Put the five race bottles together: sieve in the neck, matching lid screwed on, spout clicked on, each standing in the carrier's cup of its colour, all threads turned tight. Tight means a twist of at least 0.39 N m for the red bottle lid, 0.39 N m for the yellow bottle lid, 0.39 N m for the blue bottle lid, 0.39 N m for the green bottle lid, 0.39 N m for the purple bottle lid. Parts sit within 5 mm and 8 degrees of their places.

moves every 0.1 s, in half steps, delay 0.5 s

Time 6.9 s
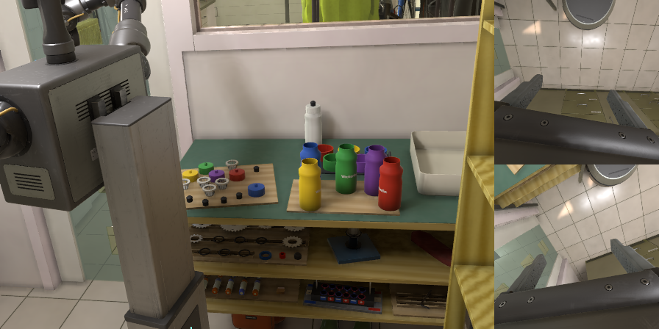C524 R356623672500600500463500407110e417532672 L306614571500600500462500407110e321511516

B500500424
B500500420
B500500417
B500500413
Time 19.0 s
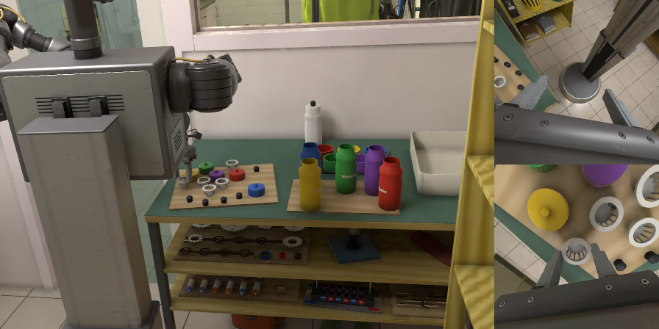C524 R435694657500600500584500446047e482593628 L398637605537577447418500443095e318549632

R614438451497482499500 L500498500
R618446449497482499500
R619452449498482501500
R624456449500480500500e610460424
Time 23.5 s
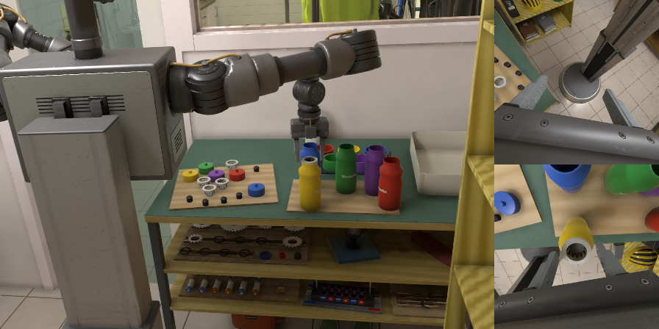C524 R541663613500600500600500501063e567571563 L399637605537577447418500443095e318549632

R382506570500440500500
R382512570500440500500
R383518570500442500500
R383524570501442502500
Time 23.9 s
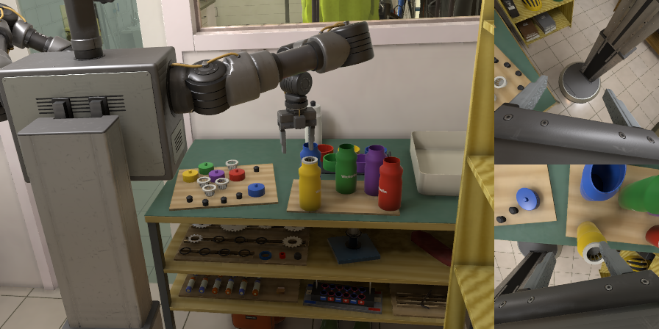C524 R527658621500600500597500525074e561567576 L399637605537577447418500443095e318549632

R385530569501442502500e397512592
R386536571503442501500e395510582
R385538569503442501500
R387544568503442501500
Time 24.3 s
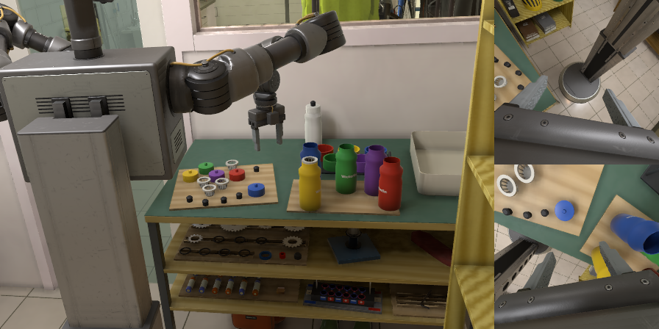C524 R504660635501600499579500561074e545565599 L399637605537577447418500443095e318549632

R387546568500444500500
R393552566500446500500
R393556566501446502500
R396562564503446501500
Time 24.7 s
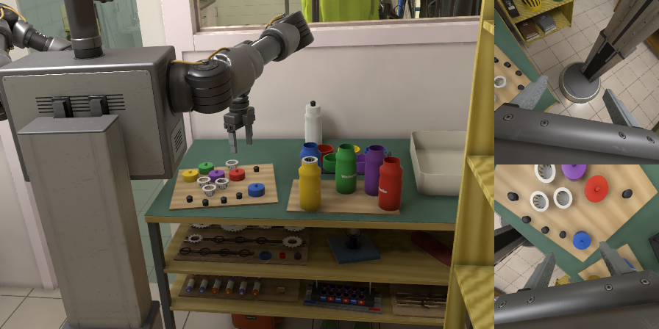C524 R483667648500600500550500586074e524568616 L399637605537577447418500443095e318549632

R396564563503446501500
R405558559502452499500
R417550552502458499500e373562499
R440536539502470499500e404554491
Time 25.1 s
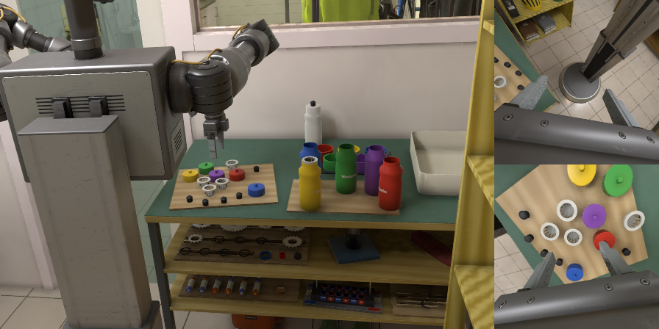C524 R461676661500600499516501599074e500575626 L399637605537577447418500443095e318549632

R464524523503480501500
R487510511
hold
R503500503500500500500
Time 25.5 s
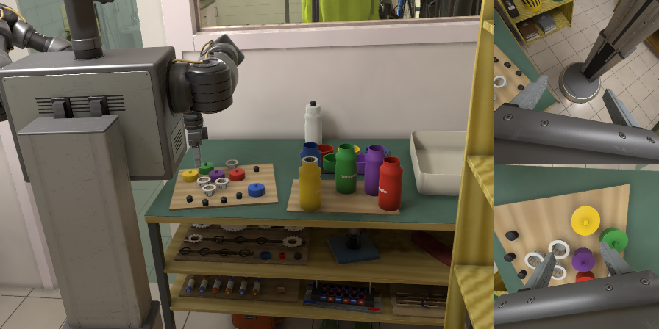C524 R442688673500600499483501598074e474586629 L398637605537577447418500443095e318549632

hold
hold
hold
R501512497
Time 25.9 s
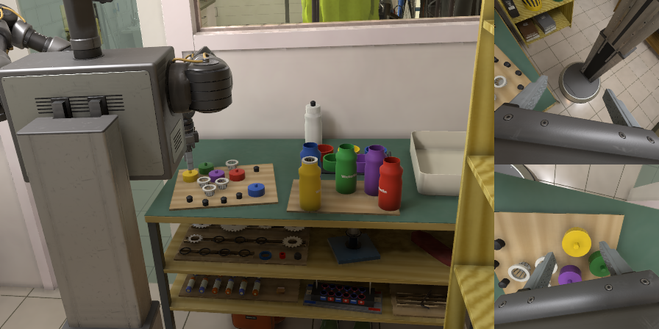C524 R437691676500600500474500596074e466591628 L399637605537577447418500443095e318549632

R500528496e490530497
R500550496e483550490
R499558498
R497552499
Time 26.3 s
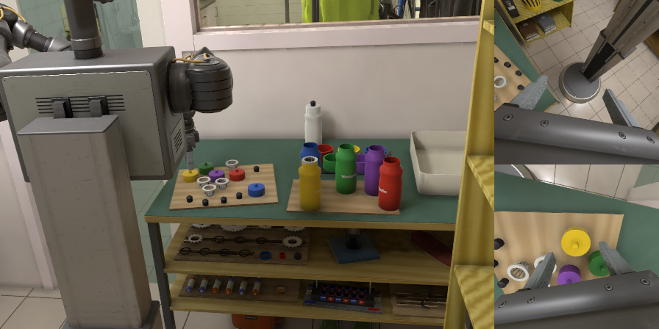C524 R437691676500600500474500596074e465591628 L398637605537577447418500443095e318549632

R498534501502500499460
R500520500502500499460
R502510499502500499460
R502504499500500500500
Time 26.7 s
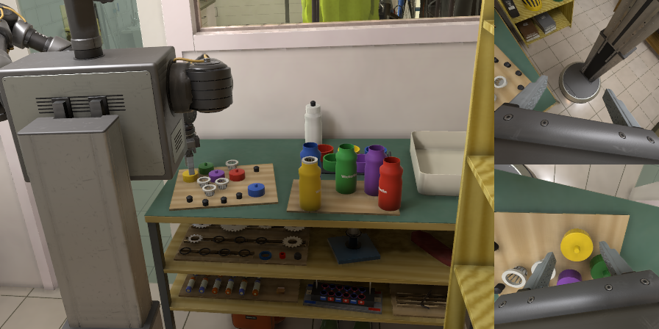C524 R438699676500600500474500596074e462599627 L399637605537577447418500443095e318549632

R500502500500500500460
R500502500500500500490
R500502500500500500490
R500502500500500500490
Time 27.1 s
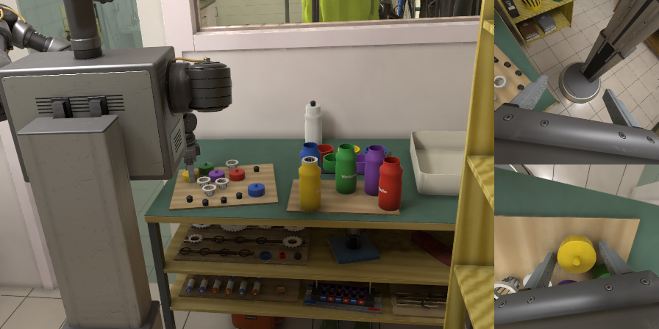C524 R437704676500600500474500596059e460603625 L398637605537577447418500443095e318549632

hold
hold
hold
hold
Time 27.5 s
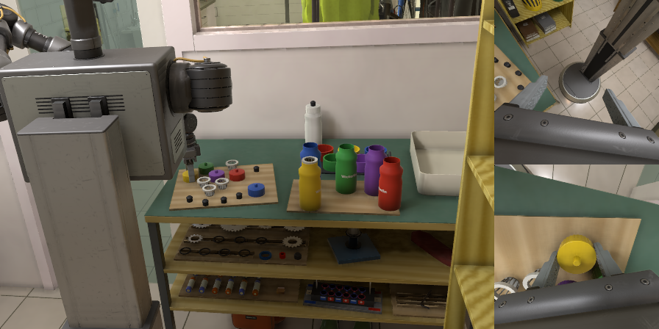C524 R437704676500600500474500596056e460603625 L398637605537577447418500443095e318549632

R500488500
R504472499
R515442494
R529420482
R558406467
R581408449498500501500
R601416439
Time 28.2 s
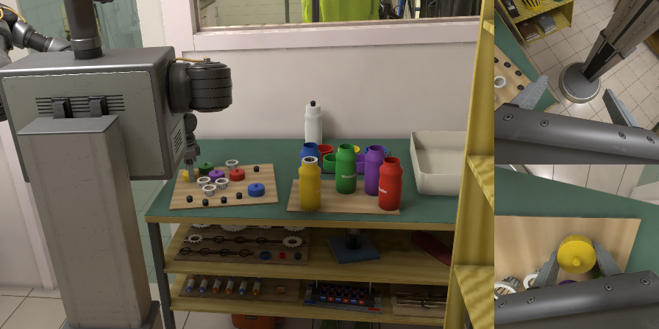C524 R438702676500600501474499596056e461601626 L398637605537577447418500443095e318549632

R607426434
R612438430
R613442427
R617448426497502499500
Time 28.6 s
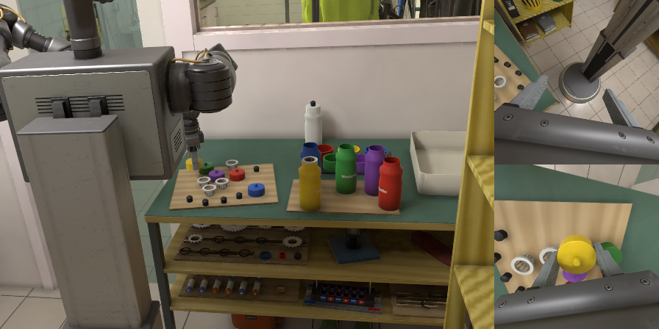C524 R447686670501600501474499596056e482585629 L398637605537577447418500443095e318549632

R620452427
R621458426
R621462426
R623468424
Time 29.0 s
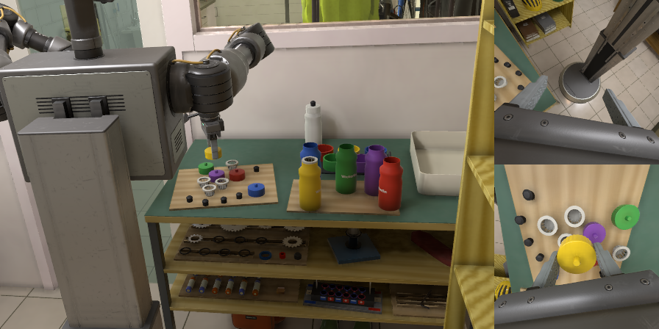C524 R467673657500600501473499596056e509573624 L399637605537577447418500443095e318549632

R623474424
R621480424498502501500
R623484426e592492389
R623490426
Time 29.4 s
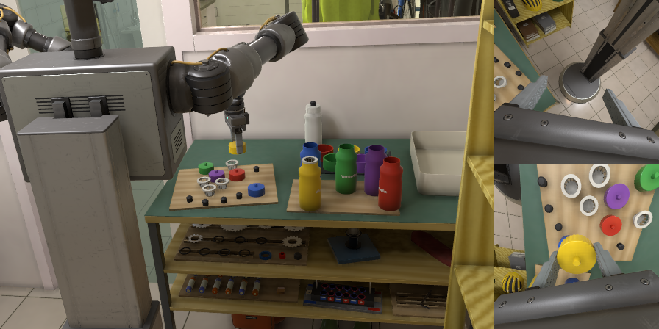C524 R490664644500600501474499597056e532566610 L399637605537577447418500443095e318549632

R621496426
R608500431
R595500441
R569500458
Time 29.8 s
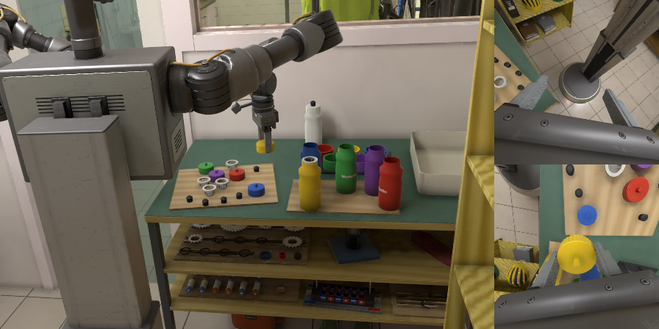C524 R513660629500600500475500597056e552564590 L399637605537577447418500443095e318549632

R544500474
R519500488
hold
hold
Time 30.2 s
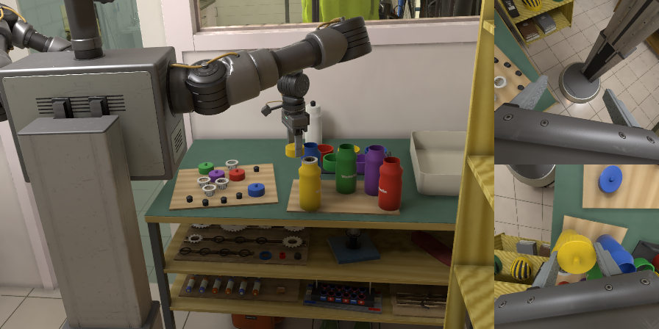C524 R535660616500600500475500597056e564567568 L399637605537577447418500443095e318549632

hold
hold
R503508501
R503516501
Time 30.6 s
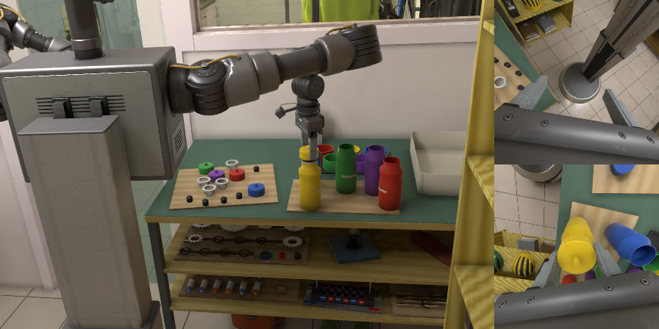C524 R540660612500600500475500597056e566569562 L399637605537577447418500443095e318549632

R503532501
R501542502
R501540502
R500528500503504501500
R499518498503524501500
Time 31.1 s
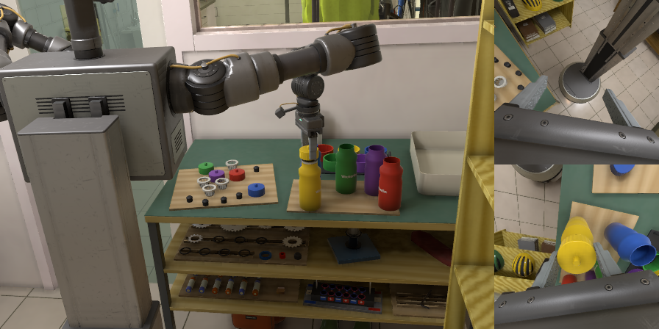C524 R541660612500600500475500597056e566569563 L399637605537577447418500443095e318549632

R499520498501550502500
R501520502499582503500
R501520502499604503500 L504500505
R500520500501620502500
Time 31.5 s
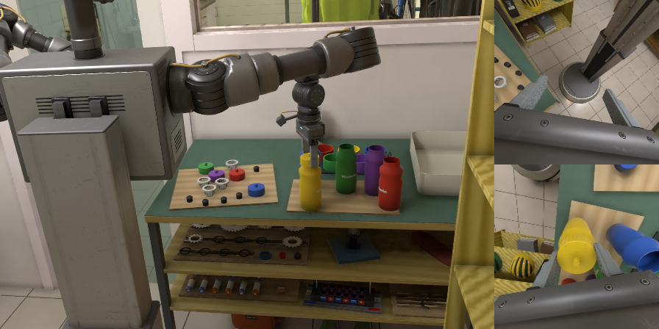C524 R541666613501600500475500597056e566571564 L399637605537577447418500443095e318549632

R499520498501622502500
R499520498501622502500
R499520498501622502500
R499520498501624502500e501510497
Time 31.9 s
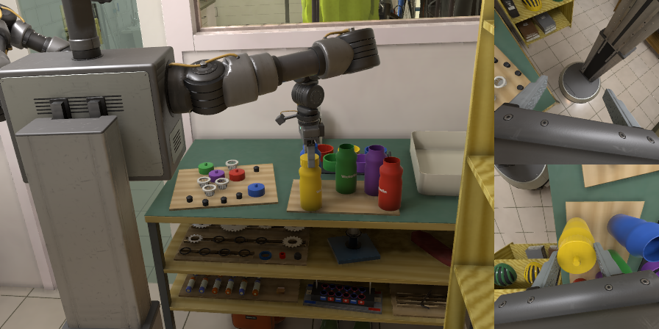C524 R541666613501600500512500599056e566572564 L398637604537577447418500443095e318549632

R499520498501624504500e499504498
R499520498501622504500e502506495
R499520498501622504500
R500520500501624504500
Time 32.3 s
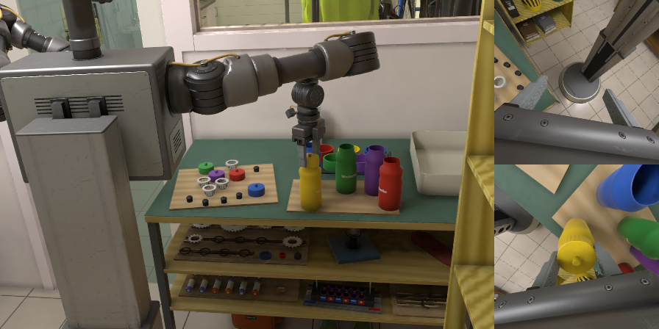C524 R541666613501600500579499561056e566574564 L398637604537577447418500443095e318549632

R500520500501622504500
R498520501501622504500
R498520501501622502500e500506500
R498520501501624502500
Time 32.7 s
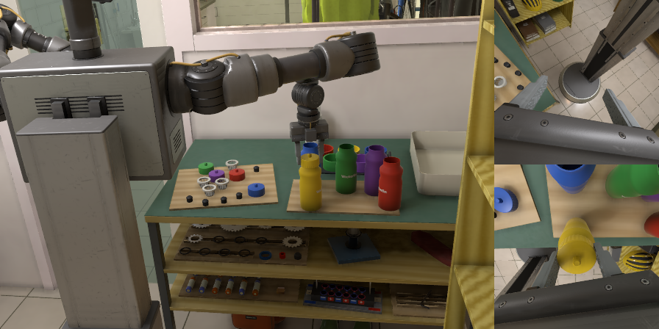C524 R541667612501600500599499485056e567574564 L398637604537577447418500443095e318549632

R500520500501624504500e499500498
R500520500501624504500
R500520500501624504500
R498520501501622502500
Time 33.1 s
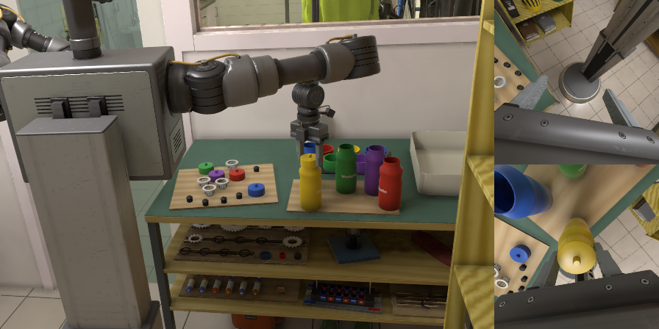C524 R541667612501600500558499419056e567576563 L398637604537577447418500443095e318549632

R498520501503624501500
R498520501503622501500e502508495
R500520500503624501500e502508495
R500520500503622503500e502506493
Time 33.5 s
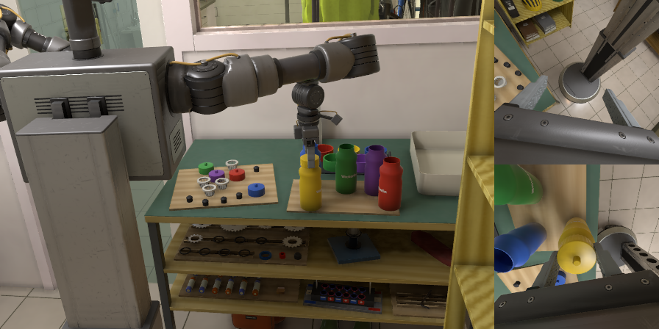C524 R541667612501600500482500402056e567575564 L398637604537577447418500443095e318549632

R500520500501622504500
R500520500501616502500
R501520502501604502500
R500518500501582502500
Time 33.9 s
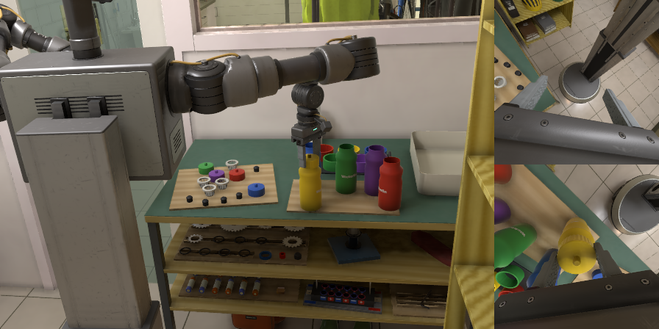C524 R541667612501600500417501445056e567576564 L398637604537577447418500443095e318549632

R500518500501562502500
R500518500501540502500
R500518500501524502500
R500510500
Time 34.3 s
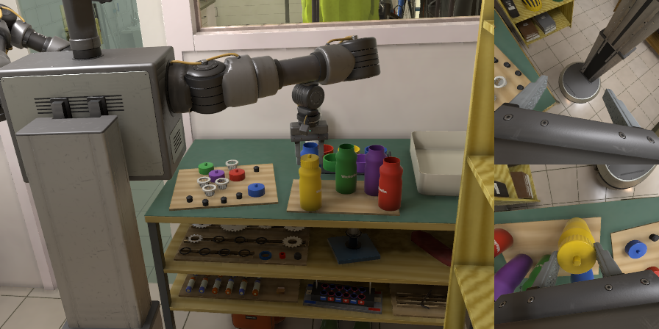C524 R541667612501600500402501519056e567577563 L398637604537577447418500443095e318549632

R500502500
hold
R500502500
hold
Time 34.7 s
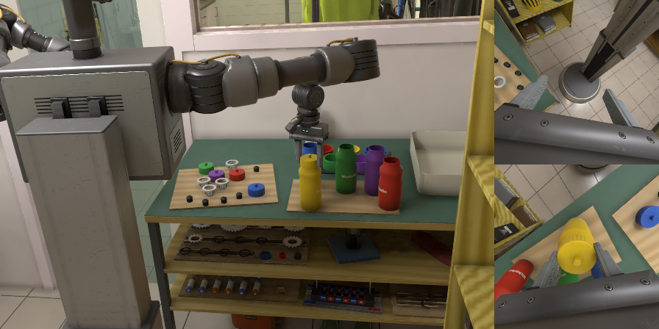C524 R541667612501600500415501553056e567577563 L398637604537577447418500443095e318549632

hold
R498502501500500500518
hold
hold
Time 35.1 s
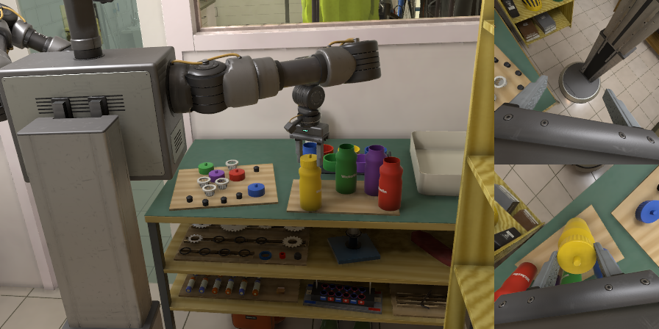C524 R541667612500600500417500555056e567578562 L399637605537577447418500443095e318549632

R500500500
hold
hold
R500492500
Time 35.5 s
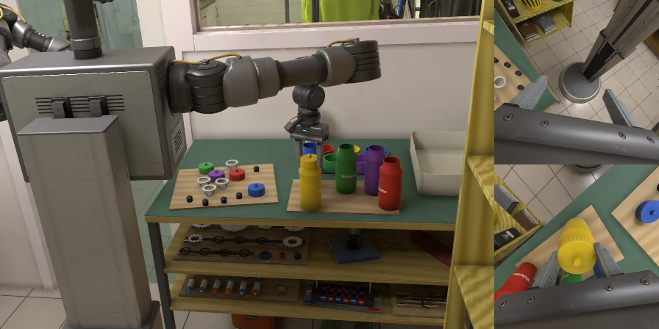C524 R541667612500600500417500556059e567578563 L398637605537577447418500443095e318549632

R500482500
R498464501e500480496
R494444500500496500500e500466496
R476440505500482500462e495454509
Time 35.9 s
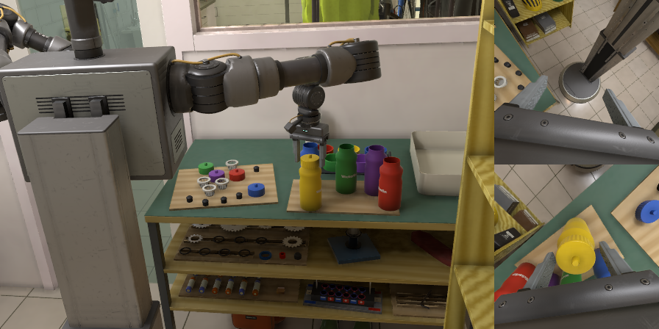C524 R541667612500600500417500556074e567578562 L399637605537577447418500443095e318549632

R448454510500462500500e486456531
R422478516500442500500e476464554
R400492520500426500500
R393504523500418500500
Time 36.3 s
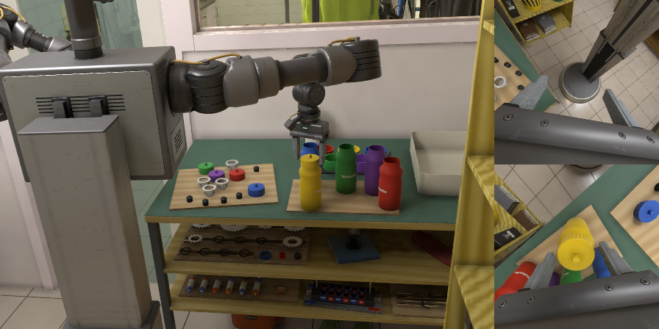C524 R541663612500600500417500555074e567574562 L399637605537577447418500443095e318549632

R388510522500416500500
R388516522500416500500
R388522521500416500500e436494598
R390526522500418500500e427500598
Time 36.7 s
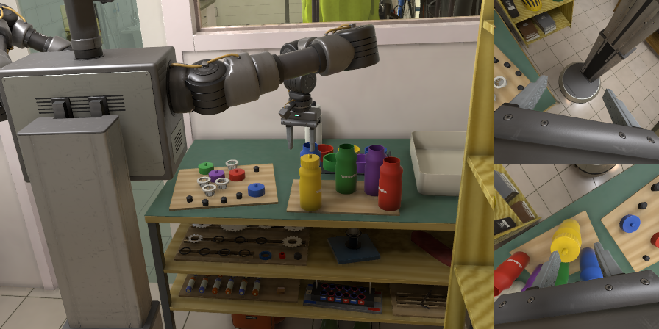C524 R530655614500600501405500530043e563567570 L399637604537577447418500443095e318549632

R392532521498418501500e420508596
R391536524500418500500e416518591
R390542522501418502500e411524585
R394546520501420502500e403530577
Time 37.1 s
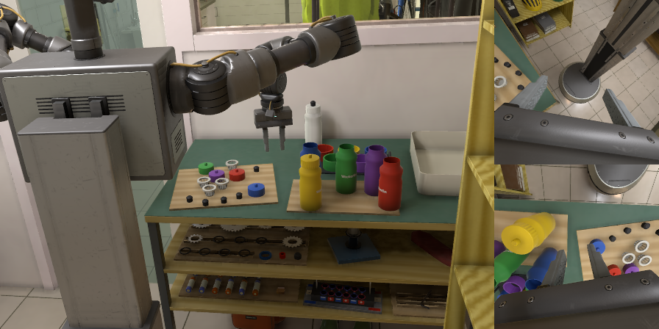C524 R509657619501600501403501475036e553566589 L399637605537577447418500443095e318549632

R397548521500422500500e403538570
R397554521500422500500e406552563
R396558520500422500500e402554556
R399562521501424502500e399548548
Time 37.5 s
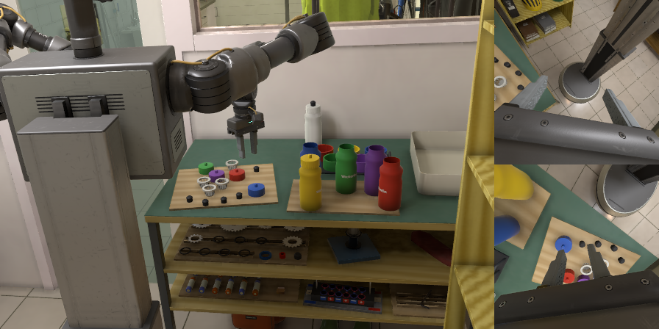C524 R488663624501600500431501428036e537568607 L399637605537577447418500443095e318549632

R400566520501424502500
R407562520501428502500
R416558516500434500500
R436542512502450499500
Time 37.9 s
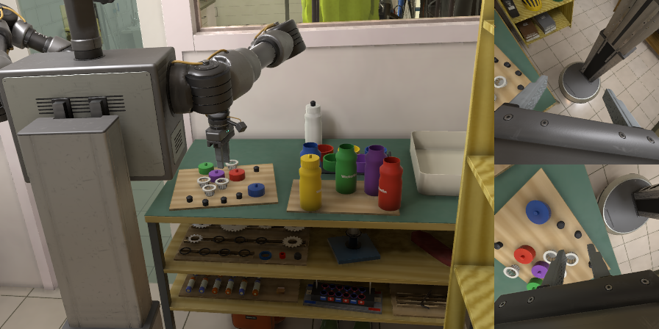C524 R468673628500600500477500403036e518577620 L398637605537577447418500443095e318549632

R454528509503466501500
R476516505501482502500
R493506503500492500500
hold
